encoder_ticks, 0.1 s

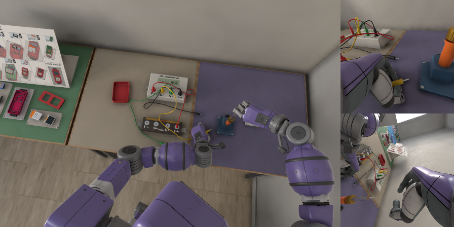R joints 118 42 -90 72 142 -50 -110, 648 -100 259, 58 36 -74, -32 93 19, 10, tips 18 29 106, 17 65 108, 6 43 74, -10 40 66. L joints 69 7 -67 83 -4 -92 125, 575 -18 -3, 37 -26 -89, -58 -82 0, 4, tips 18 -32 107, 18 -60 108, 7 -43 74, -10 -40 66. Torso joints 420. Base. Camera 247 16 1068, 29 15 -94, 46 -89 1
3390,2531,1023,2870,3662,1478,801,10,18,29,106,17,65,108,6,43,74,-10,40,66,2834,2132,1288,2997,2008,1006,3468,4,18,-32,107,18,-60,108,7,-43,74,-10,-40,66,420,0,0,2048

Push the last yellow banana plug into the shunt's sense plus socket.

3390,2530,1023,2868,3663,1477,800,10,18,29,106,17,65,108,6,43,73,-10,41,65,2833,2132,1288,2994,2009,1008,3467,1,17,-34,107,19,-55,108,7,-43,74,-10,-40,66,420,0,0,2048
